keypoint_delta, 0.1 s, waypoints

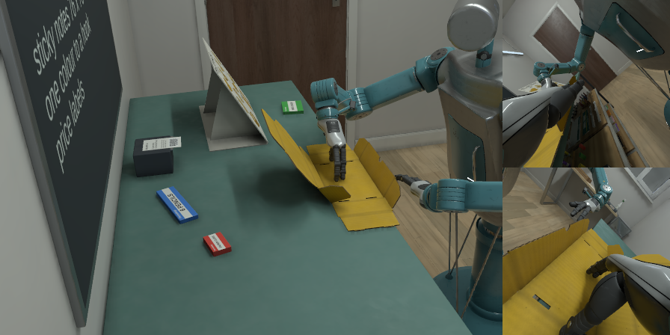R 196 748 1432, -2 100 -1, 9 -1 -100, 96, tips 16 -13 123, 21 106 124, 1 111 124. L 369 774 1201, -8 94 33, 21 35 -91, 30, tips 55 -104 74, 27 -143 97, -1 -155 96. Base. Camera 1582, -3 46 89, 100 6 0

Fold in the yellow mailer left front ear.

R502512496501493508504505518t499502501i500500500m507486504 L514506476503500487505510480t500500500i500500499m503501503 B500500500
